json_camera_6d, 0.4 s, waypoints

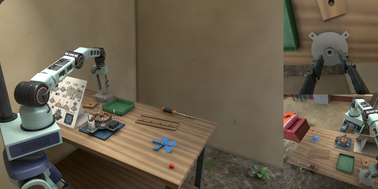R -292 -54 1771, 4 87 50, -96 -11 27, 46. Base. Camera 742, 0 -92 -39
{"arm": {"position": [-0.292, -0.054, 1.771], "rotation": [-0.289, 0.485, -0.825, -0.957, -0.111, 0.269], "gripper": 0.046}, "base": [0.000, 0.000, 0.000]}

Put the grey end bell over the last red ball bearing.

{"arm": {"position": [-0.290, -0.021, 1.782], "rotation": [-0.289, 0.474, -0.832, -0.957, -0.110, 0.270], "gripper": 0.046}, "base": [0.000, 0.000, 0.000]}
